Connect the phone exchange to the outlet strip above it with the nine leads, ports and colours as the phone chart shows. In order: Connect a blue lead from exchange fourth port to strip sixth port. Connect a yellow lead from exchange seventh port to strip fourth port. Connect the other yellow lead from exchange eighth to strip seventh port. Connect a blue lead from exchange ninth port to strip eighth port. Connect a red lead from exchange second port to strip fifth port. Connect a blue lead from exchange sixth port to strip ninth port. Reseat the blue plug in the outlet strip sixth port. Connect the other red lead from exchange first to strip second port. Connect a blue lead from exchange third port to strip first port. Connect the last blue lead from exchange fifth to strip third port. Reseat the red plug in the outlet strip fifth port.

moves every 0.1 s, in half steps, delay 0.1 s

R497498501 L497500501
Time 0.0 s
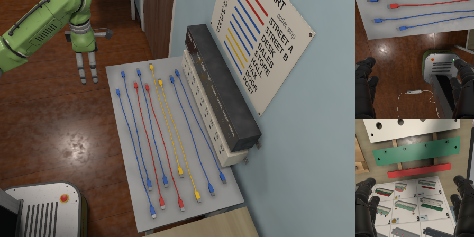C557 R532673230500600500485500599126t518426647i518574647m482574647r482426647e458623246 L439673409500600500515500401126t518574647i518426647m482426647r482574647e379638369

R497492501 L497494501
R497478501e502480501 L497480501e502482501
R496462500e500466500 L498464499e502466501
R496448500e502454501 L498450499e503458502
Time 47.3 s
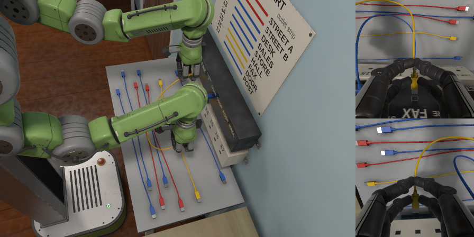C557 R519699349500600500476500597000t518495647i518504646m482512646r482489646e447646321 L522673404500600500473500596000t519503646i518494646m482489645r482512646e446628407

hold
hold
hold
hold
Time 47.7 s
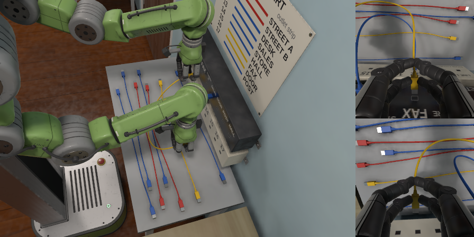C557 R519699349500600500476500597000t518495647i518504646m482512646r482489646e447646321 L522673404500600500473500596000t519503646i518494646m482489645r482512646e446628407

hold
L502498501
L506496502
L509496502
L509498502
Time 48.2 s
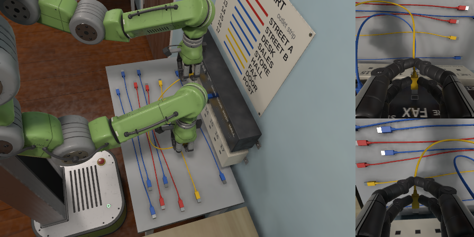C557 R519699349500600500476500597000t518495647i518504646m482512646r482489646e447646321 L522673404500600500473500596000t519503646i518494646m482489645r482512646e447628407

L507498503
L507498503
L505498504
L505496504
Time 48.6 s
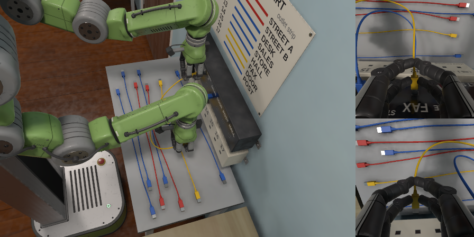C557 R519699349500600500476500597000t518495647i518504646m482512646r482489646e447646321 L525673404500600500473500596000t519503646i518494646m482489645r482512646e449627408

L506494502
L509496502
L512496504
L513496506
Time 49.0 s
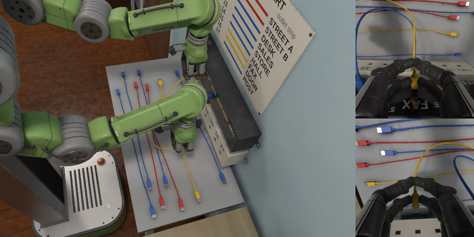C557 R519699349500600500476500597000t518495647i518504646m482512646r482489646e447646321 L526673405500600500473500596000t519503646i518494646m482489645r482512646e451626408

L510498503
L510498503
L512496504
L513496503
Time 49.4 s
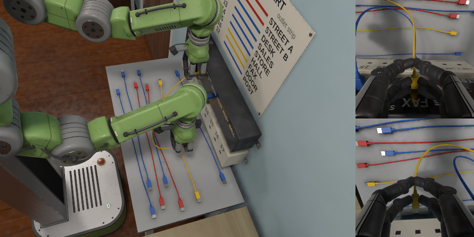C557 R518699349500600500476500597000t518495647i518504646m482512646r482489646e448646321 L527673405500600500473500596000t519503646i518494646m482489645r482512646e453626408

L513498503
L510498503501500498500
L510496503
L513496503
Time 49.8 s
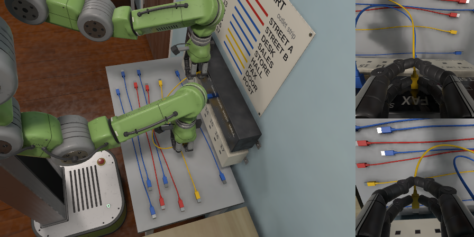C557 R518699349500600500476500597000t518495647i518504646m482512646r482489646e448646321 L528673405500600500473500596000t519503646i518494646m482489645r482512646e453625408

L515496504
L516496505
L519496505
L503500500500500500500
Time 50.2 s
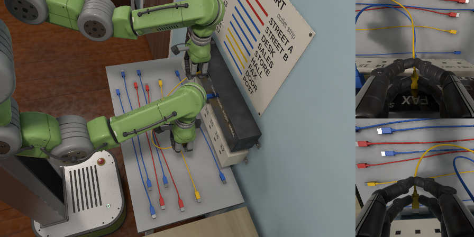C557 R518699349500600500476500597000t518495647i518504646m482512646r482489646e448646321 L528673406499600501473499596000t519503646i518494646m482489645r482512646e454625408

hold
hold
hold
hold
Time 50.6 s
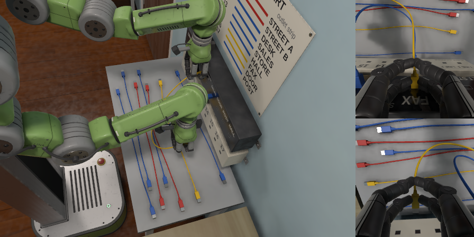C557 R519699349500600500476500597000t518495647i518504646m482512646r482489646e448646321 L528673406499600501473499596000t519503646i518494646m482489645r482512646e454625408

hold
L500496500500500497500
L497496497
L494496498
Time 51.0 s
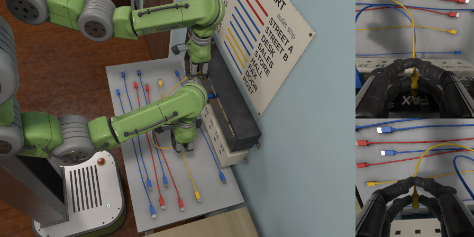C557 R519699349500600500476500597000t518495647i518504646m482512646r482489646e448646321 L528673406500600500473500596000t519503646i518494646m482489645r482512646e453626408

L493496497
hold
hold
hold
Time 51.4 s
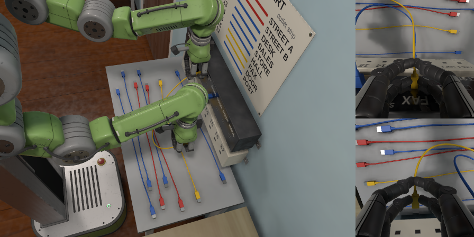C557 R519699349500600500476500597000t518495647i518504646m482512646r482489646e447646321 L528673405500600501473500596000t519503646i518494646m482489645r482512646e452626408

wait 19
Lt500471479i500540469m500540472r500460472
L494494498t500484489i500525484m500527485r500473485
L494492498t500505498i500501497m500505497r500494497
L493490497t500515500i500488501m500493501r500506501
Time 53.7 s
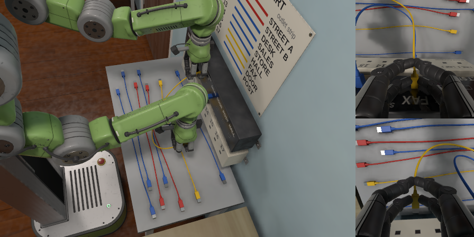C557 R519699349500600500476500597000t518495647i518504646m482512646r482489646e447646321 L528672405500600500473500596000t519504646i518494645m482489646r482512646e452626408

L487484497t500516501m500492501r500507501
R500500500 L478478495t500511501m500492501
R518506507 L458474492500498500500t500504501m500496501
R537514517500498500500 L439474489500494500500m500499500r500501500
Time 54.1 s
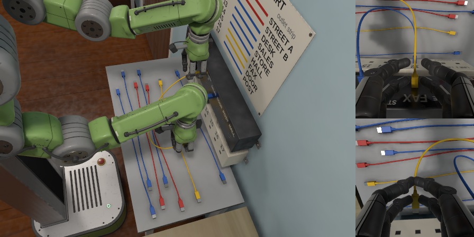C557 R519700349500600500476500597000t518495647i518504646m482512646r482489646e449646322 L525669405501600501473500596020t519519646i518483646m482481647r482519647e448625407

R545520537500496500500 L429492499499482502500t500499500
R540522553498496499500 L430516510500470503500i500499500m500501500r500499500
R526512563500496497500 L439532518500464503500
R516498562 L451538522499462502500
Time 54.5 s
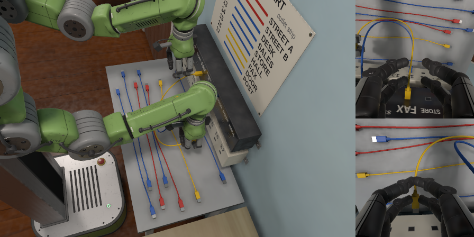C557 R527704356499600500474500597000t518495647i518504646m482512646r482489646e457645326 L513668404501600501462500592020t519519647i518482647m482481647r482519647e438626408

R515492545501498498500 L463542524499464502500
R517492527 L473542527500464500500
R511496509 L483544527502464501500
L489544527502464501500
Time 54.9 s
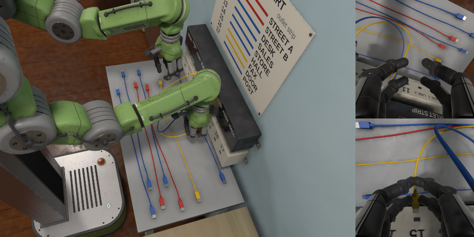C557 R531703366500600499473500596000t518495647i518504646m482512646r482489646e463643331 L505677409501600500439500579021t519519646i518481647m482481647r482518647e429631409

L491536524500470500500
L493526518500478500500
R497498500 L495512509500488500500
hold
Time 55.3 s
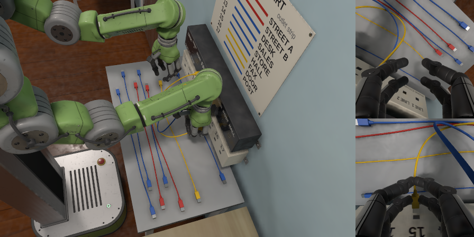C557 R532703366500600500473500596000t518495647i518504646m482512646r482489646e463643331 L503684414500600500423500563021t519519646i518481647m482481647r482518647e427634411

L497500500
hold
hold
hold
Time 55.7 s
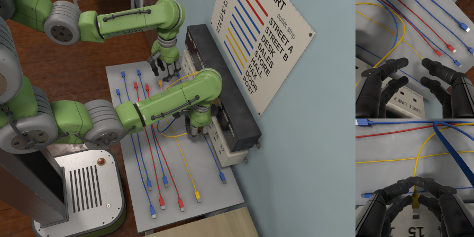C557 R532703366500600500473500596000t518495647i518504646m482512646r482489646e463643331 L503685415500600500422499562021t519519646i518481647m482481647r482518647e427634411

R502498501
R506500502
R509500502
R509500502
R510498503
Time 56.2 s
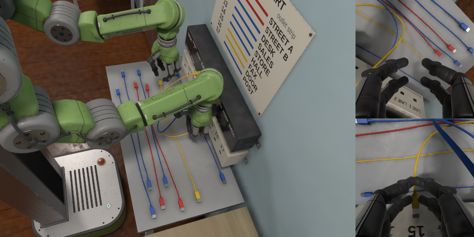C557 R534703367500600500473500596000t518495647i518504646m482512646r482489646e465642332 L503685415500600500422499562021t519519646i518481647m482481647r482518647e427634411

R509500502
R507498501
R506496502
R506494502
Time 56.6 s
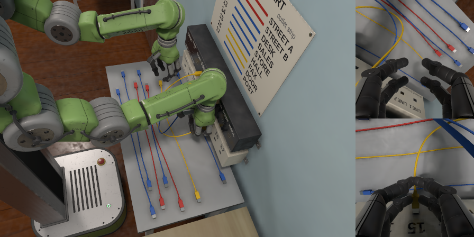C557 R536703367500600500473500596000t518495647i518504646m482512646r482489646e466641332 L503685415500600500422499562021t519519646i518481647m482481647r482518647e427634411

R507494501
R512496502
R513496503
R513496503
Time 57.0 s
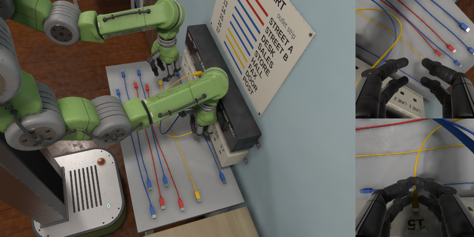C557 R537703367500600500473500596000t518495647i518504646m482512646r482489646e468640333 L503685415500600500422500562021t519519646i518481647m482481647r482518647e427634411

R513496503
R513496503
R515496504
R516496503
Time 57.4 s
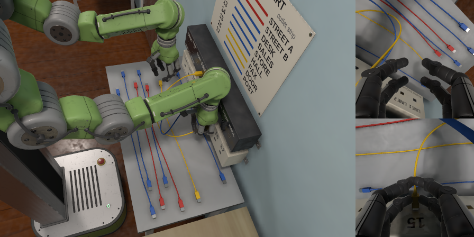C557 R538703368499600500473500596000t518495647i518504646m482512646r482489646e469640334 L503685415500600500422500562021t519519646i518481647m482481647r482518647e427634411

R517496504
R519496502
R520494504
R519496505
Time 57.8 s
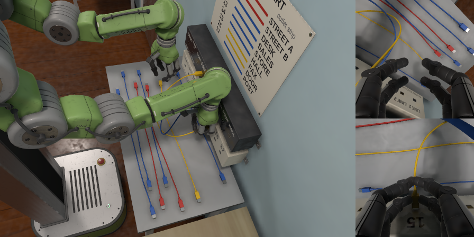C557 R538703368499600500473500596000t518495647i518504646m482512646r482489646e470639334 L502685415500600500422500562021t519519646i518481647m482481647r482518647e427634411

R517496504
hold
R520496504
R523496506
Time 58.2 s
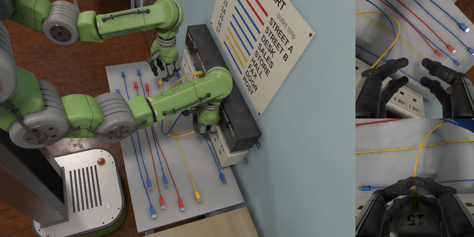C557 R539703368499600500473500596000t518495647i518504646m482512646r482489646e471639334 L502685415500600500422500562021t519519646i518481647m482481647r482518647e427634411

R523496506
R502502501500500500500
hold
hold
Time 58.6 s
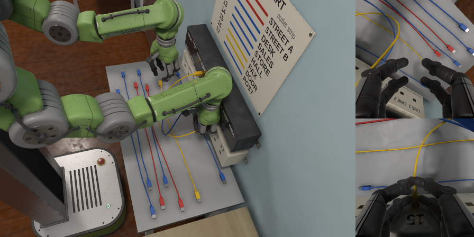C557 R539703368500600500473500596000t518495647i518504646m482512646r482489646e471639334 L503685415500600500422500562021t519519646i518481647m482481647r482518647e427634411

hold
R504500501
hold
R503500500
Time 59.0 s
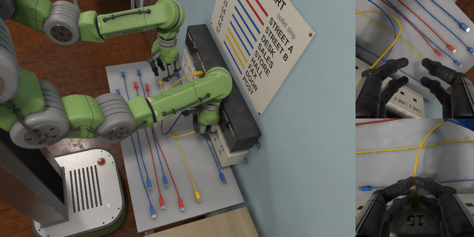C557 R539703368499600500473500596000t518495647i518504646m482512646r482489646e471639334 L503685415500600500422500562021t519519646i518481647m482481647r482518647e427634411

R500500500
R497500500
R494500498
hold
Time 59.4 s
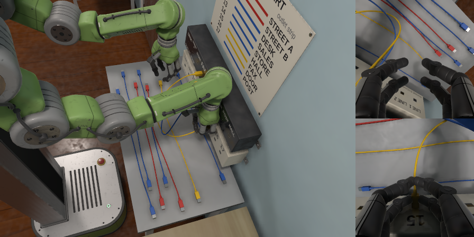C557 R539703368499600500473500596000t518495647i518504646m482512646r482489646e470640334 L503685415500600500422499562021t519519646i518481647m482481647r482518647e427634411

hold
R494500498t500531478i500458466m500458470r500542470 L496510505500490500500
R494498498t500522485i500469478m500467480r500533480 L496524512500480500500
R496496499t500503495i500493494m500488494r500511494 L496536520500472500500
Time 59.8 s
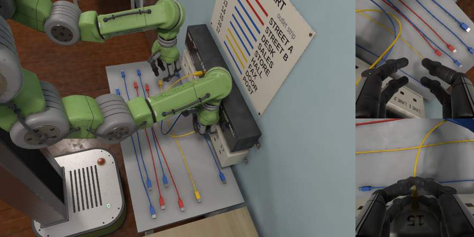C557 R539703368499600500473500596000t518495646i518504646m482512646r482489646e470640334 L503687416499600500419499558021t519519646i518481647m482481647r482518647e427635411

R493494499t500488500i500512500m500504500r500495500 L497542523501468498500
R487486497t500487501i500516501m500507501r500492501 L497544523501464498500
R479478494i500516502m500507501r500492501 L497546523501464498500
R467472484500504500500i500508502 L495546525501464498500
